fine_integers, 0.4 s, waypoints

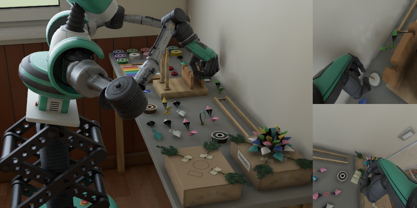R 485 -309 246, 1 1 -100, 88 -48 0, 0, tips 18 37 106, 19 51 108, 7 45 65, -10 42 58, -22 41 52. L 702 256 51, 9 -4 -100, -86 50 -10, 6, tips 17 -32 107, 18 -62 108, 6 -43 74, -10 -40 66, -21 -39 60. Base. Camera 17 -1592 774, 21 88 -42, 97 -23 0
48493,-30942,24561,-26997,-16033,-163,0,1752,3737,10623,1933,5110,10837,663,4483,6504,-1045,4158,5751,-2169,4106,5223,70202,25627,5060,-15347,26749,-1284,560,1714,-3210,10687,1784,-6196,10782,614,-4344,7411,-1017,-4041,6595,-2122,-3889,5955,0,0,0

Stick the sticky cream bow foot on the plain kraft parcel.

47396,-32768,25847,-28022,-14211,25,0,1781,4189,10373,2001,4715,10611,662,4433,6536,-1020,4139,5771,-2131,4105,5210,70209,25650,5052,-15352,26748,-1285,590,1730,-3169,10640,1772,-6185,10771,608,-4352,7430,-1027,-4056,6551,-2110,-3919,5916,3,7,3
